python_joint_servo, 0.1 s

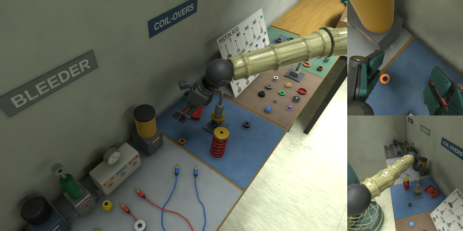R joints 122 38 62 101 -83 -52 -146, 848 -91 160, 44 24 -86, 47 -88 0, 74. Torso joints 484. Camera 429 372 818, 48 -47 -74, -71 -70 -1
arm.servo_j([2.126, 0.657, 1.076, 1.765, -1.453, -0.912, -2.554])
arm.gripper.move(0.074)
torso.move(0.484)

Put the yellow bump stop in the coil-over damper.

arm.servo_j([2.144, 0.605, 1.096, 1.803, -1.464, -0.919, -2.472])
arm.gripper.move(0.075)
